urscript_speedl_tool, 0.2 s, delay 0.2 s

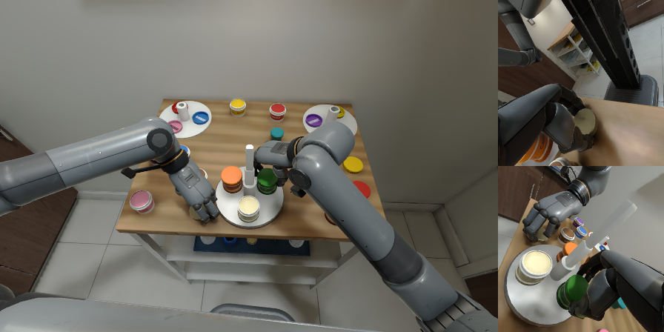R 49 527 339, 0 100 6, -81 -4 58, 47, tips 15 13 123, 26 77 124, 6 77 123, -14 43 57. L -127 574 272, 4 100 3, -73 1 68, 48, tips 16 -15 124, 27 -80 125, 6 -79 124, -13 -41 64. Base. Head 5 55. Camera 590, 0 82 58, 100 0 0

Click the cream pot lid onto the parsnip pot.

speedl(in_tool([-0.001, 0.006, -0.055, 0.00, 0.00, 0.00]), a=5) # right
rq_move(130) # right
set_thumb([-0.010, -0.101, 0.017]) # right
set_index([0.003, 0.049, 0.007]) # right
set_middle([0.000, 0.042, 0.012]) # right
set_ring([0.000, 0.000, 0.000]) # right
speedl(in_tool([-0.001, -0.001, -0.044, 0.00, 0.00, 0.00]), a=5) # left
rq_move(168) # left
set_thumb([0.000, 0.000, 0.000]) # left
set_index([0.000, -0.005, 0.000]) # left
set_middle([0.000, 0.000, 0.000]) # left
set_ring([0.000, 0.000, -0.013]) # left
set_base([0.000, 0.000, 0.00])
set_head([0.00, 0.00])
